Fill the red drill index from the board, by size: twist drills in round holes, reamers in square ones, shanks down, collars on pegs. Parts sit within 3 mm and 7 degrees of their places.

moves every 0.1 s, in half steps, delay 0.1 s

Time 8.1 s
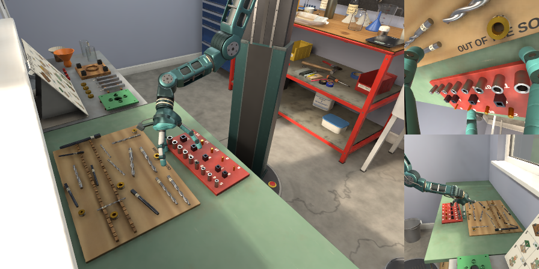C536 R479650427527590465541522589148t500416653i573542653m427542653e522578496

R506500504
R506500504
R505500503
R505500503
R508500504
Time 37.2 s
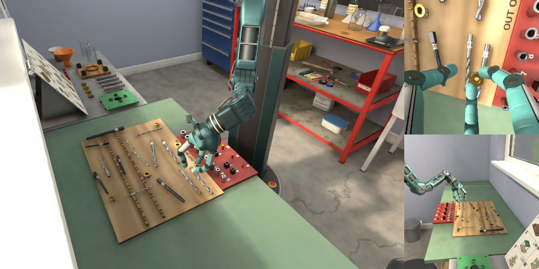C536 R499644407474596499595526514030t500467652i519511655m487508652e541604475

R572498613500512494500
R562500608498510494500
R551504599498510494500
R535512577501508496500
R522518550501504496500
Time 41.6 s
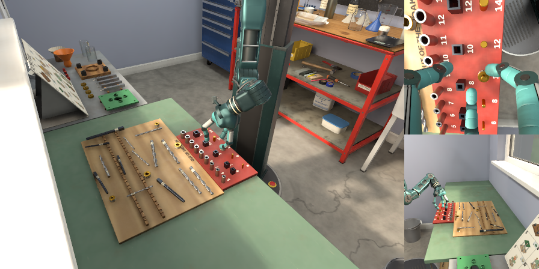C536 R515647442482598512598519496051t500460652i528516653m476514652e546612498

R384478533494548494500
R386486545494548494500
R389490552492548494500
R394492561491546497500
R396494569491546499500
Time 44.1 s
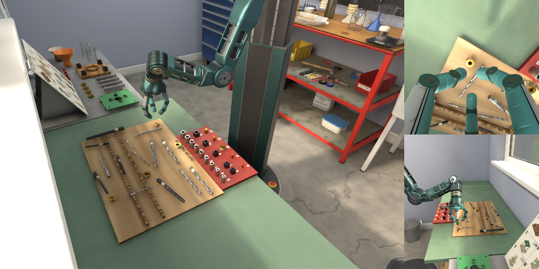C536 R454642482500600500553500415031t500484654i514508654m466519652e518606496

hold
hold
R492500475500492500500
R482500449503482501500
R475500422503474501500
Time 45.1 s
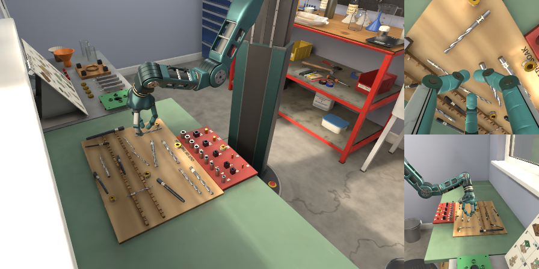C536 R447642451500600502579501438026t500488652i510506653m466519652e511599482

R512496379498462501500
R518496381498464501500
R524496391498468501500
R526498405498472501500
R523504428497478499500
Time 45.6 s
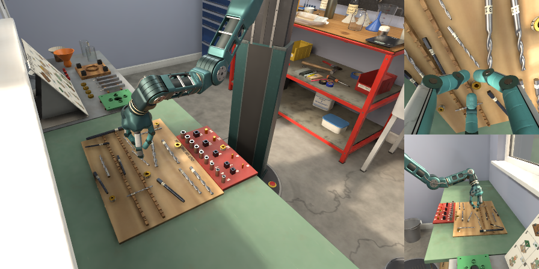C536 R451641420500600501594501467026t500488652i510506653m466519652e509590466

R520508450497484499500
R511506475498492501500
hold
hold
hold
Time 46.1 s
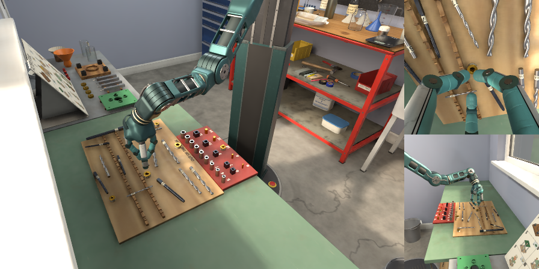C536 R455642411500600501597501476026t500488652i510506653m466519652e510586460

hold
R500522500
R503544501
R503550501499498498500
R500546500
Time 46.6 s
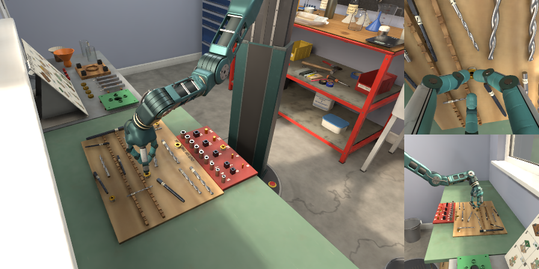C536 R455648411500600500597500476026t500488652i510506653m466519652e510586460

R500538500500500500500
R501528502
R500520500
R500514500
hold
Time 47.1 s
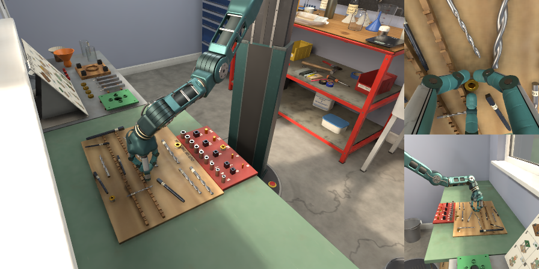C536 R455656411500600500597500477026t500488652i510506653m466519652e509585459

R500502500
hold
hold
Rt500503500i497498500m502499500
Rt500505500i495497500m504498500
Rt500505500
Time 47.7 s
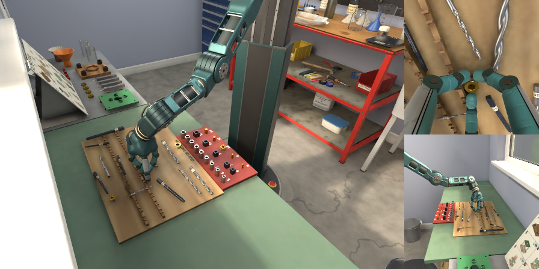C536 R455657411500600500597500477024t500489653i509505653m467519652e509585459

Rt500505500i495497500m504498500
Rm504498500
Rm504498500
Ri496498498m501500500
Rt500509495i489494493m508496497
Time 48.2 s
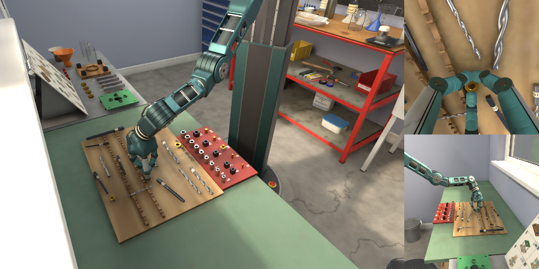C536 R455657411500600500597500477016t500492654i507504654m471517653e509585459

Rt500515492i482489488m515491494
Rt500519489i477487483m521488491
hold
Ri477487483
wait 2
R500472500
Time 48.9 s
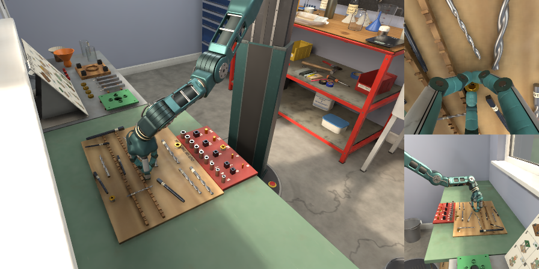C536 R455657411500600500597500477013t500494653i506503654m473515652e509585459

R504448501
R533450511501496502500
R567466527503490501500
R598486544503488501500
R614500560500486500500
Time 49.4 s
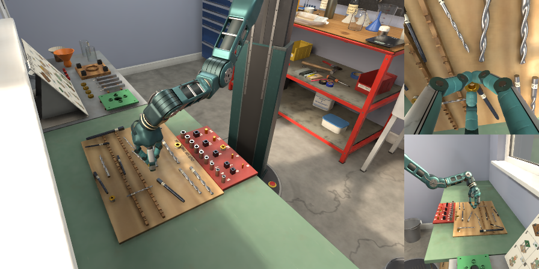C536 R461647414499600501598501480013t500494653i506503654m473515652e516592465

R618502573502486499500
R612496582502486499500
R604490589501488497500
R600486596501488497500
R592478598501488497500
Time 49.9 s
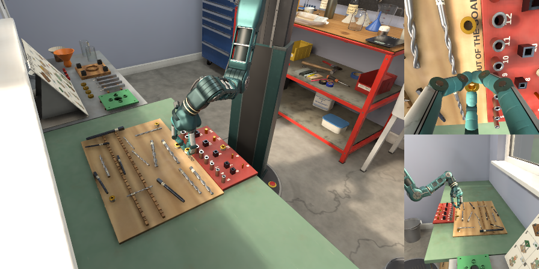C536 R491646433498600501600502492013t500494653i506503654m473515652e536609488

R587476600501488497500
R572486593501488496500
R554502575501492496500
R529526543501496497500
R511542515
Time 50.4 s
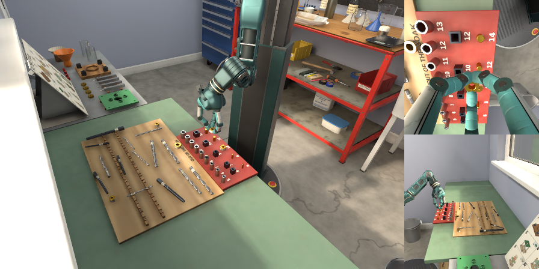C536 R511642457500600500600500502013t500494653i506503654m473515652e547613514

R503534501
R499514498
hold
hold
R500502500
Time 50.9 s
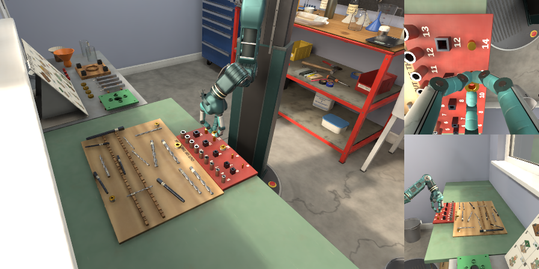C536 R512648459500600501600500502013t500494653i506503654m473515652e549612518

R499508498501500497500
R500510500
R500510500
R500510500
R500510500
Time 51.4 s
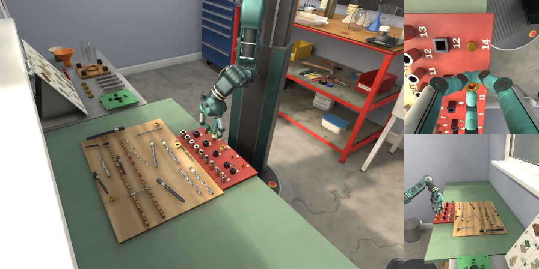C536 R512650459501600501600499503013t500494653i506503654m473515652e549612518

hold
hold
hold
R500494500500498500500
R500486500
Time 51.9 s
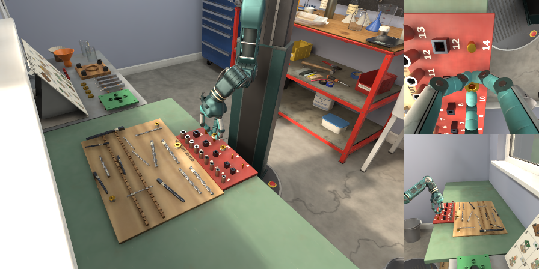C536 R512651459501600501600499503013t500494653i506503654m473515652e549612519

R499488498
hold
hold
hold
R501500502499500503500
hold
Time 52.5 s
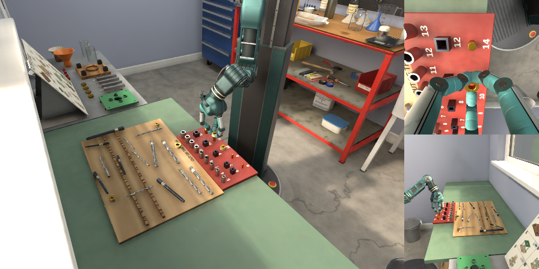C536 R512649459501600501600499503013t500494653i506503654m473515652e549612518

R501504502
R500508500
R500512500
R499510498
R500506500
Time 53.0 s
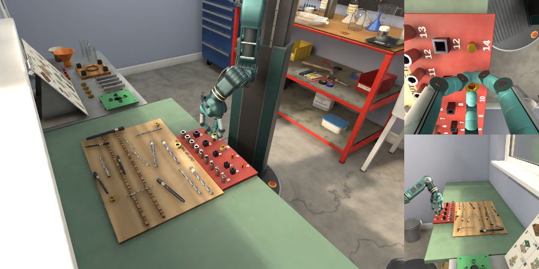C536 R512651459500600501600500503013t500494653i506503654m473515652e549612519

hold
hold
hold
R500506500
R500514500
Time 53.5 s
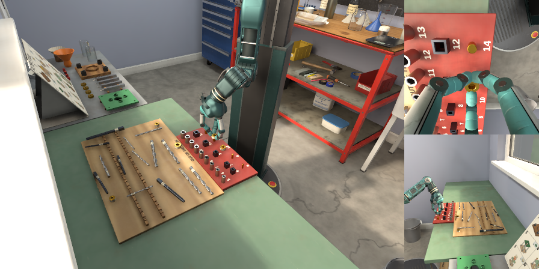C536 R512652459500600501600500503013t500494653i506503654m473515652e549612520

R500518500
R500516500
R500512500
hold
R500502500
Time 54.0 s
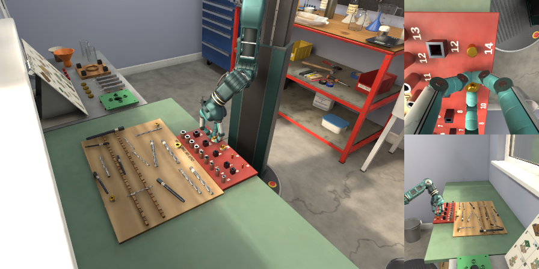C536 R512656459500600501600500503013t500494653i506503654m473515652e549612520

hold
hold
Rt500495499i504503500m494504500
hold
Rt500495499
Rt500494499i504503500m493504500
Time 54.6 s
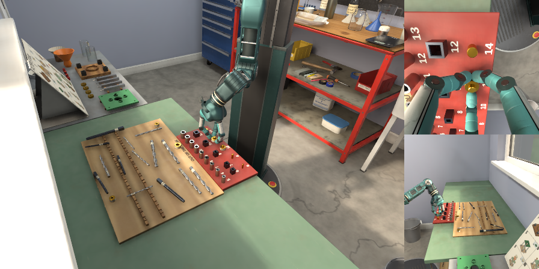C536 R512656459500600501600500503021t500490652i509505653m469518652e549612521

Rt500493500i504503500m492504500
Rt500492501i504503500m494503500
Ri504503499
Ri504503500m499501501
Ri504502500
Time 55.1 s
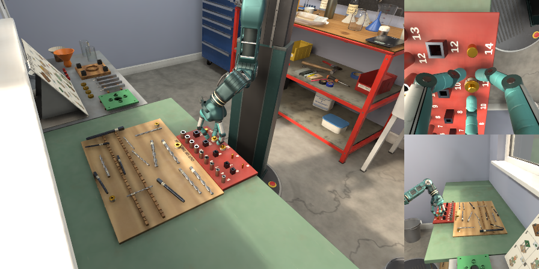C536 R512656459500600501600500503037t500481652i514508653m462522652e549612521

hold
hold
R491476497500504500500
R475454495501512502500
R444444497501528502500
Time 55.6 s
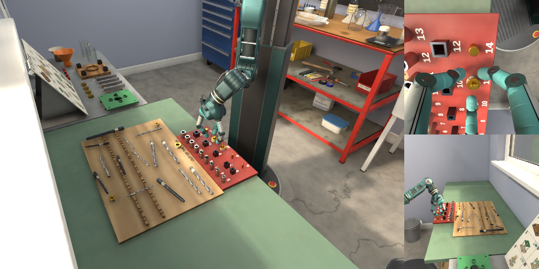C536 R511652459500600500600500501040t500480653i517510653m461522653e549612520

R416446500498542501500
R393454507498552501500
R384466518501556502500
R382474531501558502500
R384478544501556502500
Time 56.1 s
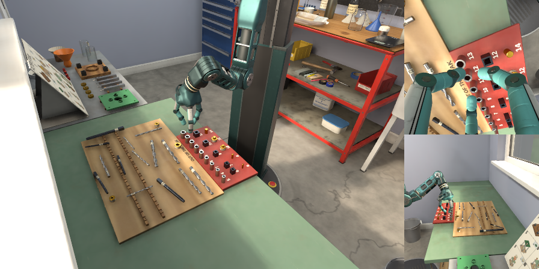C536 R486640461499600499591500459040t500480653i517510653m461522653e540612503

R388480557501554502500
R393484566501552502500
R407494570501548502500
R426506566501542502500
R453522551502530499500
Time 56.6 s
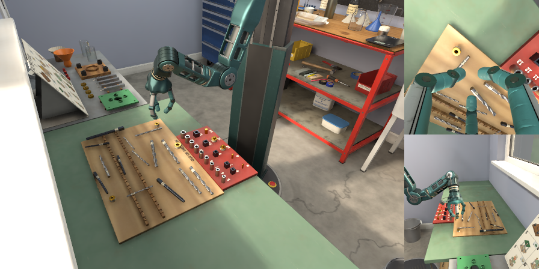C536 R458637477499600499563500422040t500480653i517510653m461522653e522608495

R478530530501518497500
R494522514500510500500
hold
R502502499
hold
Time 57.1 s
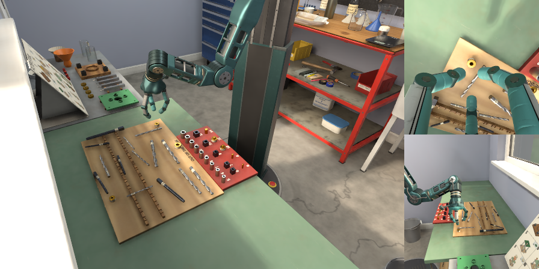C536 R454641483500600500552500415040t500480653i517510653m461522653e518607496

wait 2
Rt500498500i502501499m505497501
hold
Ri501501500m505497501
Rm506497501
Rm506496500
